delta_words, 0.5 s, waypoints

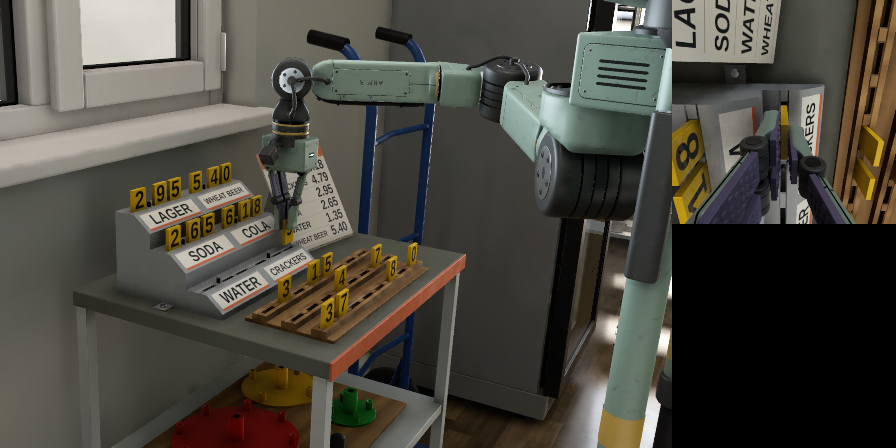R -65 396 1348, 0 100 0, 89 0 -46, 5. Base. Camera 485, 1 28 96, 100 -5 0

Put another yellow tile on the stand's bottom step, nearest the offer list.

R left 1 down 17 near 1 tipaway 0 close 5
